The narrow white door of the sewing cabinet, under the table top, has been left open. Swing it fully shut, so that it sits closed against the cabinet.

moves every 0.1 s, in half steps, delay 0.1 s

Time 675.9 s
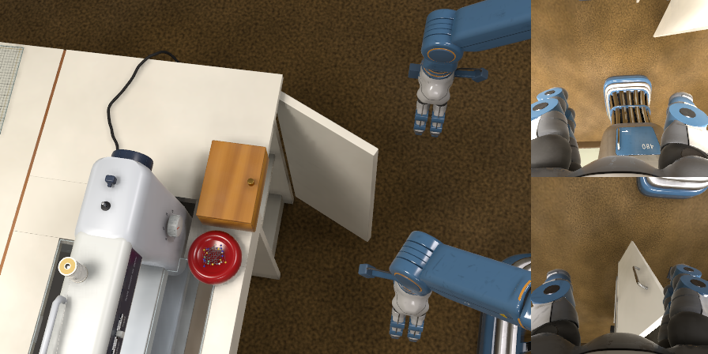C568 R547842420500600500481500402115t500428616i515570617m485570617e608743402 L529834323500600500519500598115t500572616i515429617m485429617e583736288

hold
R487508506500500506500
R467524519500502515500
R448538530498504525500
R437548532498504533500
R431550532499504535500
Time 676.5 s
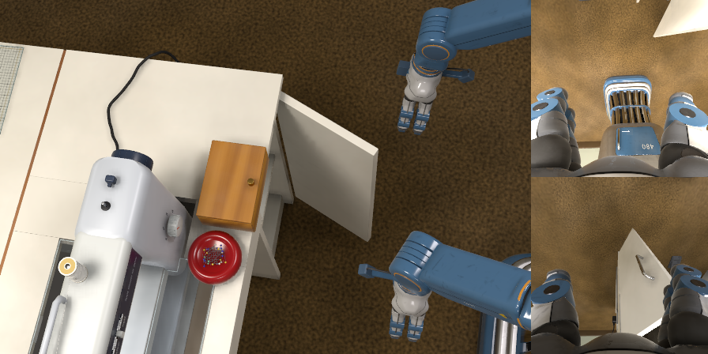C568 R537850425483599499479495402115t500428616i515570617m485570617e605750407 L529834323500600500519500598115t500572616i515429617m485429617e583736288

R429552532500504538500
R430550528500506538500
R434548521498506537500
R443542507498504537500
R456534494500504538500
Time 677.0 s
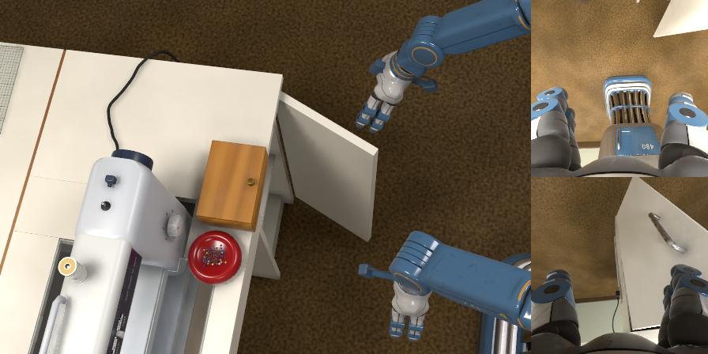C568 R518863431451587499478487403115t500428616i515570617m485570617e602766416 L529834323500600500519500598115t500572616i515429617m485429617e583736288

R466524481500504538500
R474518471498504537500
R474512464499504535500
R469510459499504529500
R462510456499502523500
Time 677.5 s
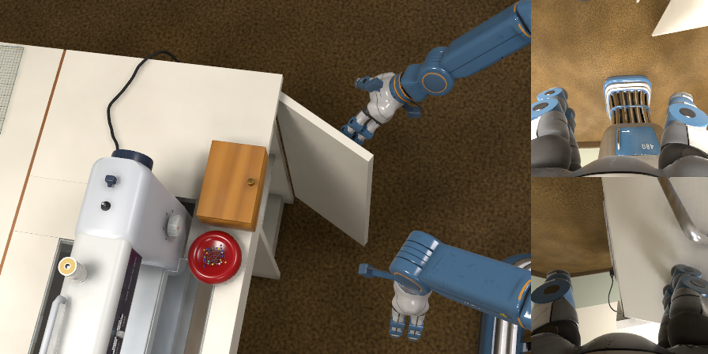C568 R510869424426567501479479404115t500428616i515570617m485570618e604776422 L529834323500600500519500598115t500572616i515429617m485429617e583736288

R455510456500502519500
R450510461500502513500
R447508464
R446504472499500502500
R449502477
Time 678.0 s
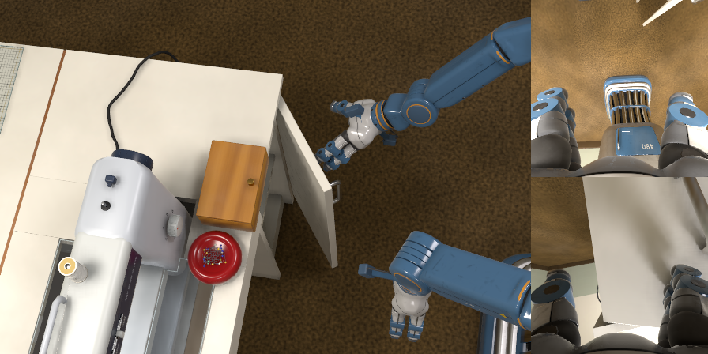C568 R496871413420560501481476405115t500428616i515570617m485570618e595784415 L529834323500600500519500598115t500572616i515429617m485429617e583736288

R453502483
R456500486
R459500491
R464500495
R468500496
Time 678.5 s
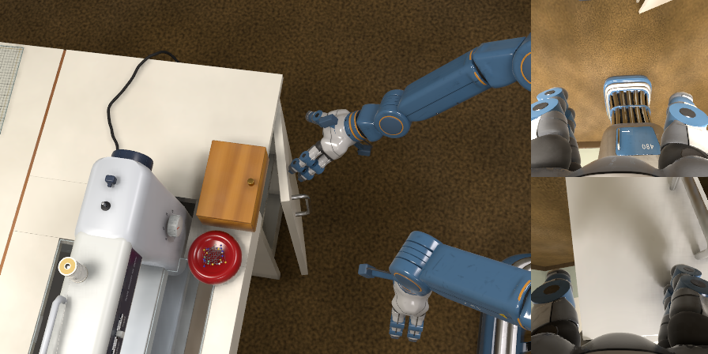C568 R484872410420560501481476405115t500428616i515570617m485570618e587790407 L529834323500600500519500598115t500572616i515429617m485429617e583736288

R473500498
R477498499
R481498500
R487500500
R491500501
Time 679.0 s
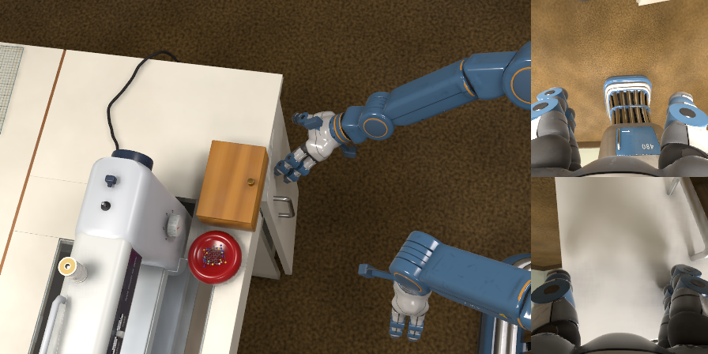C568 R478872410420560501481476405115t500428616i515570617m485570617e585795404 L529834323500600500519500598115t500572616i515429617m485429617e583736288

R494498500
R498498499
hold
hold
R506498500
R528492498
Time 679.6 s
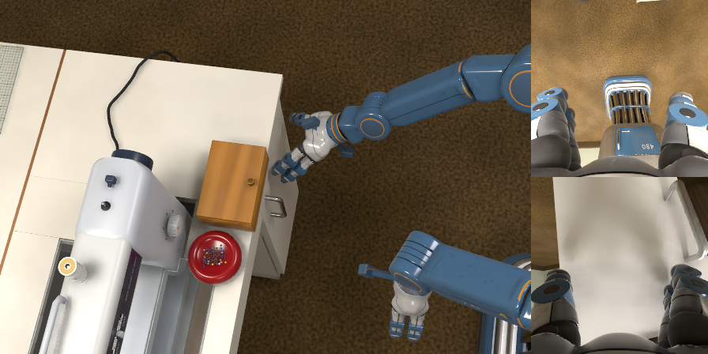C568 R477872410420560501481476405115t500428616i515570617m485570617e584795403 L529834323500600500519500598115t500572616i515429617m485429617e583736288

R556482497
R583474497e539426542
R598472496e550424546
R599472494e554430541
R586476494e547444530
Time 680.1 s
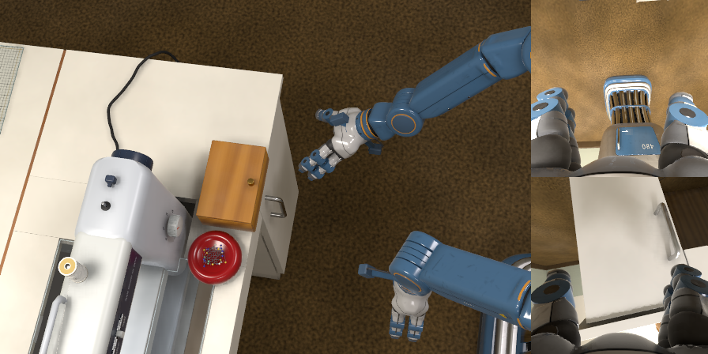C568 R497866409420560502480476405115t500428616i515570617m485570617e595776414 L529834323500600500519500598115t500572616i515429617m485429617e583736288

R549486497e530470518
R515496499
hold
hold
hold
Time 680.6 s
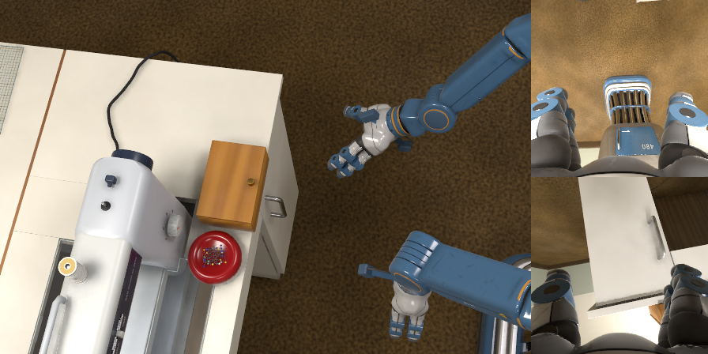C568 R506864408420560501481476405115t500428616i515570617m485570617e599773416 L529834323500600500519500598115t500572616i515429617m485429617e583736288

hold
hold
R502498501
hold
hold
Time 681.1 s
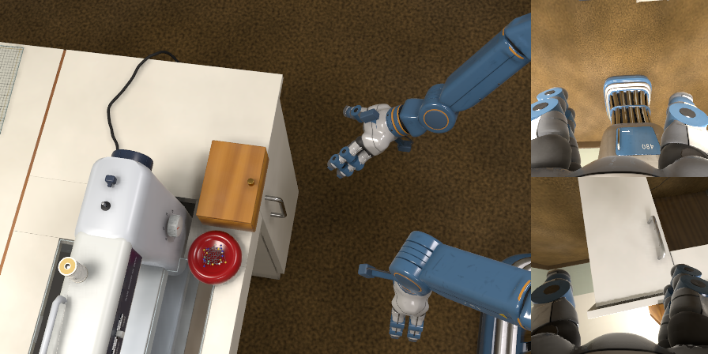C568 R506864408420560501481476405115t500428616i515570617m485570617e599772416 L529834323500600500519500598115t500572616i515429617m485429617e583736288

hold
hold
hold
hold
hold
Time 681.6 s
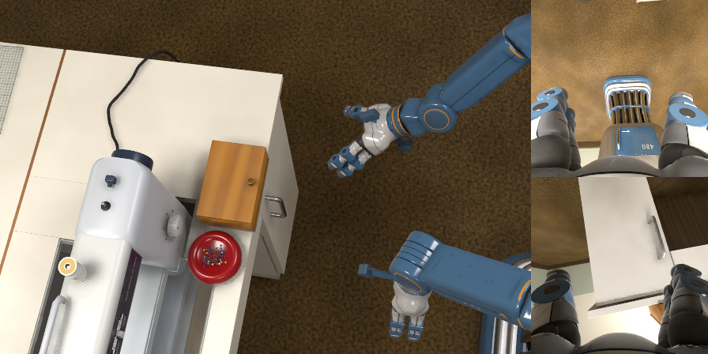C568 R506864408420560501481476405115t500428616i515570617m485570617e599772416 L529834323500600500519500598115t500572616i515429617m485429617e583736288

done
